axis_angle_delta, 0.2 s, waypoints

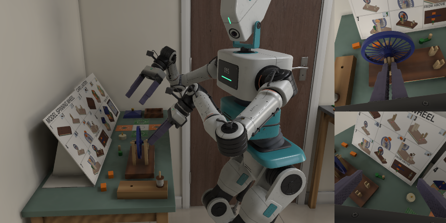R 514 -174 994, 66 24 -71, 34 -94 0, 128. L 484 71 882, 68 -12 -72, -18 -98 -1, 6. Base. Camera 646 1153 1354, -20 -93 -31, -98 21 -2

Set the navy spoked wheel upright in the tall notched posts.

left position: -0.1 0.0 -0.6; rotation: -0.42 -0.91 0.00 1.1; gripper: 0.0
base: 0.0 0.0 0.0
